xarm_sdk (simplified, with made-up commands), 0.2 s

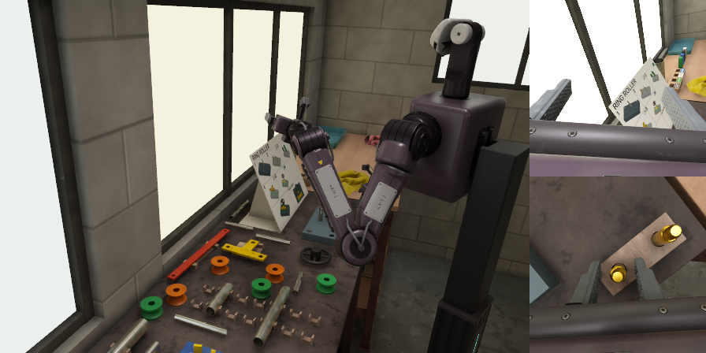R 458 -290 46, 40 -7 -91, -16 -99 0, 40. L 470 249 495, 83 -56 -7, -55 -77 -32, 110. Base. Camera -395 1213 822, 65 -66 -37, -70 -71 4
right.set_servo_cartesian([457.6, -289.9, 45.9, 179.9, -24.2, -9.1])
right.set_gripper_position(307)
left.set_servo_cartesian([470.2, 248.7, 495.2, -102.5, -70.7, -112.0])
left.set_gripper_position(850)
base.move(0.0, 0.0, 0.0)

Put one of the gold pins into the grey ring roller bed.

right.set_servo_cartesian([457.6, -289.8, 45.2, 179.9, -24.1, -9.6])
right.set_gripper_position(0)
left.set_servo_cartesian([470.2, 248.6, 495.2, -102.3, -70.7, -112.1])
base.move(0.1, 0.1, 0.0)
